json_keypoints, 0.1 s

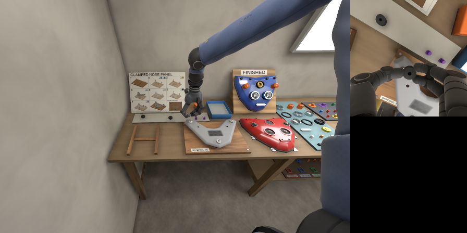R 733 -228 98, 0 0 -100, 32 -95 0, 19, tips 0 -22 158, 15 20 160, -15 19 160. Base. Camera 141 -20 600, 76 -13 -64, -17 -99 0
{"arm": {"points": [732.9, -228.3, 217.6, 726.7, -209.8, 97.6, 739.0, -246.6, 97.6], "thumb": [0.0, -21.8, 157.5], "index": [15.2, 19.9, 159.8], "middle": [-15.2, 19.4, 160.2]}, "base": [0.0, 0.0, 0.000]}

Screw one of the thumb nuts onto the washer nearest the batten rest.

{"arm": {"points": [716.1, -220.7, 214.0, 708.6, -211.4, 94.0, 723.5, -230.1, 94.0], "thumb": [0.0, -15.7, 155.2], "index": [15.2, 14.2, 157.6], "middle": [-15.2, 13.7, 158.0]}}
